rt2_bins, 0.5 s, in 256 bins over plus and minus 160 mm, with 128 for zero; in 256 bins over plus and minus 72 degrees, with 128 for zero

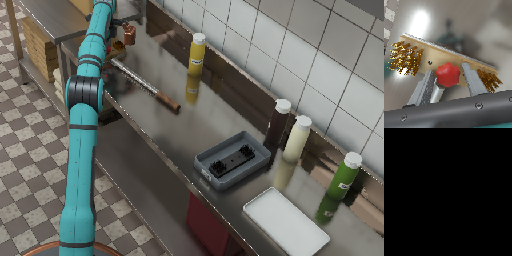R 388 907 45, 0 0 -100, 52 85 0, 50. Camera 39 -733 1210, 32 64 -70, 93 -36 10

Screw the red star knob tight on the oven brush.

0 128 128 195 128 128 128 69
